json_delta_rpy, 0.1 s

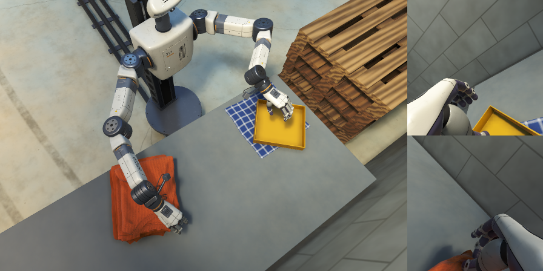R 749 -520 899, 23 4 -97, 96 16 24, 26, tips 16 19 127, 21 80 129, 5 40 121, -12 68 122, -28 89 109. L 728 113 1002, 42 5 -91, -90 -12 -42, 60, tips 15 -9 124, 21 -84 125, 4 -84 125, -12 -85 122, -28 -87 109. Base. Camera 881 -526 2006, -28 29 -91, 68 73 2

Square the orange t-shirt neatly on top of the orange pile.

{"right": {"position": {"x": 0.6, "y": 6.4, "z": 4.9}, "rotation": {"roll": 0.0, "pitch": -0.1, "yaw": -1.9}, "grip": 0.11}}
